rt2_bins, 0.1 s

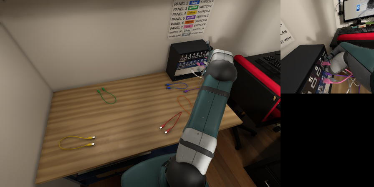R 706 -521 1025, 80 4 -60, 0 -100 -6, 4, tips 9 34 123, 16 60 126, 7 45 64. Base. Head -15 49. Camera 15 153 1562, 64 -17 -75, -26 -97 0

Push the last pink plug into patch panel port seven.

0 127 128 128 120 126 130 216 130 122 128 127 133 127 128 126 130 128 128 128 128 128
